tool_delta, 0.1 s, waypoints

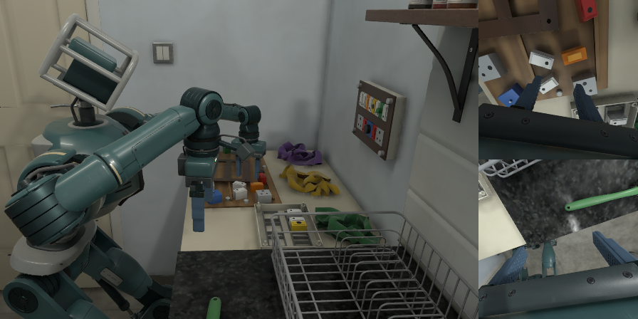R -64 368 678, 0 100 0, -6 0 -100, 110. L 39 526 1232, 0 100 0, 94 0 -35, 54. Base. Camera 617, 1 36 93, 100 -2 0

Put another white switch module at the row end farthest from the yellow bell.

R500500500 L516468507501499508500 B500500500
